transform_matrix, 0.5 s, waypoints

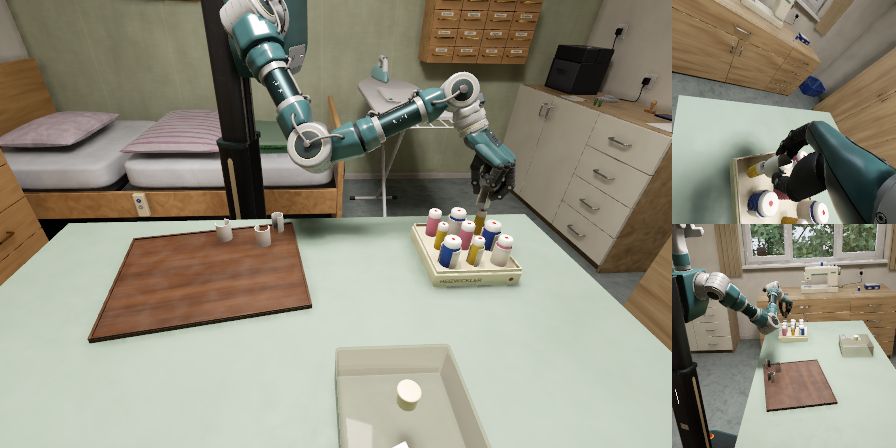R 644 -257 151, -1 -1 -100, 92 -38 0, 21, tips 15 29 124, 24 66 125, 6 65 125, -10 43 56, -22 42 50. Base. Camera 473 -997 487, -19 82 -54, 97 24 3
matrix: 0.380 0.925 -0.009 0.644 0.925 -0.380 -0.009 -0.257 -0.012 -0.005 -1.000 0.151; gripper: 0.021; thumb: 0.015 0.029 0.124; index: 0.024 0.066 0.125; middle: 0.006 0.065 0.125; ring: -0.010 0.043 0.056; little: -0.022 0.042 0.050
base: 0.000 0.000 0.000

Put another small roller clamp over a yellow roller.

matrix: 0.364 0.931 0.000 0.651 0.931 -0.364 -0.005 -0.253 -0.004 0.002 -1.000 0.150; gripper: 0.006; thumb: 0.015 0.036 0.122; index: 0.024 0.063 0.124; middle: 0.006 0.061 0.123; little: -0.021 0.042 0.051
